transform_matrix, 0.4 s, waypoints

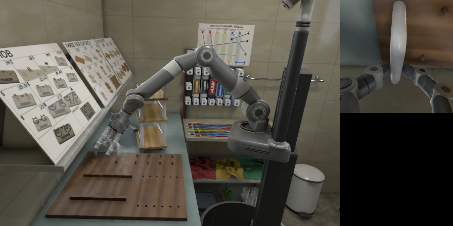R 748 345 100, 50 20 -84, -37 93 0, 15, tips 0 -21 176, 30 124 157, 0 18 179, -30 124 157. Camera 68 1226 647, 34 -88 -33, -93 -37 3
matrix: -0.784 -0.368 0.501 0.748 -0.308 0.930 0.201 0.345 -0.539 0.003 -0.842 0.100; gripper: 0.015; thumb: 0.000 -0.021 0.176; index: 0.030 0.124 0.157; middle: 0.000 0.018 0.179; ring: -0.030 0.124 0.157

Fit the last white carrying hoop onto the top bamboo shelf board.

matrix: -0.784 -0.368 0.501 0.743 -0.308 0.930 0.200 0.343 -0.539 0.003 -0.842 0.126; gripper: 0.000; thumb: 0.000 -0.006 0.170; index: 0.030 0.111 0.167; middle: 0.000 -0.005 0.168; ring: -0.030 0.112 0.166
